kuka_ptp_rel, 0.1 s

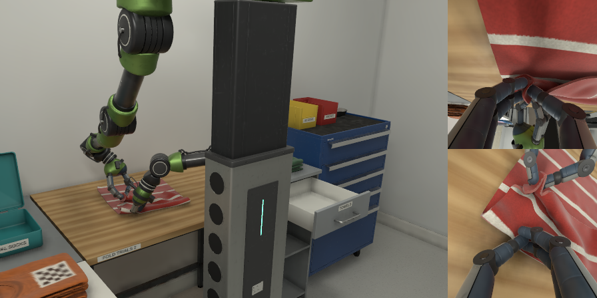R joints -58 -4 87 1 -51 107, 380 103 821, 63 -12 -77, 35 -84 41, 0, tips 0 1 143, 12 2 146, -12 4 144. L joints -6 33 35 38 -103 97, 478 118 844, -58 11 -81, -16 -99 -1, 0, tips 0 15 144, 12 -1 145, -12 -1 147. Torso joints 739. Base. Camera -925 799 1497, 73 -63 -28, -65 -76 3

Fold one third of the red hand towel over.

L: PTP_REL {A1 0.20, A2 -0.49, A3 1.03, A4 -0.11, A5 0.16, A6 0.15}
